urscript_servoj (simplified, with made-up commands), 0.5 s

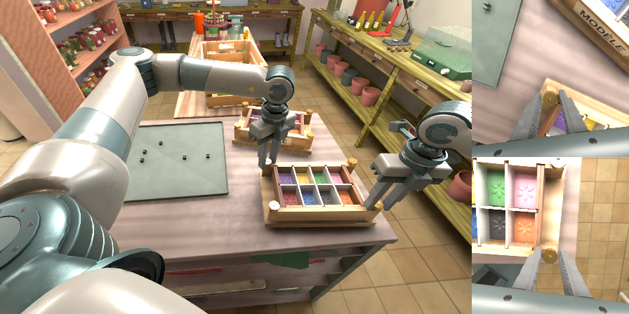R joints 90 28 -91 103 -90 89 -136, 586 -93 929, 0 0 -100, 52 -86 0, 35. L joints 91 45 -93 113 -90 88 136, 560 224 929, 0 0 -100, 93 -36 0, 34. Torso joints 682. Base. Head 34 45. Camera 124 47 1410, 58 40 -71, 56 -83 0
right: servoj([1.5687, 0.4862, -1.5867, 1.7995, -1.5786, 1.5556, -2.3703])
right: rq_move(186)
left: servoj([1.5922, 0.7922, -1.6205, 1.9663, -1.5761, 1.5294, 2.3751])
left: rq_move(186)
set_torso([0.682])
set_base([0.000, 0.000, 0.0000])
set_head([0.5989, 0.7803])

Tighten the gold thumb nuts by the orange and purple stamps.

right: servoj([1.5719, 0.4890, -1.5841, 1.8067, -1.5797, 1.5532, -2.6100])
right: rq_move(194)
left: servoj([1.5978, 0.7915, -1.6211, 1.9637, -1.5703, 1.5305, 2.6213])
left: rq_move(194)
set_torso([0.680])
set_base([0.000, 0.000, -0.0003])
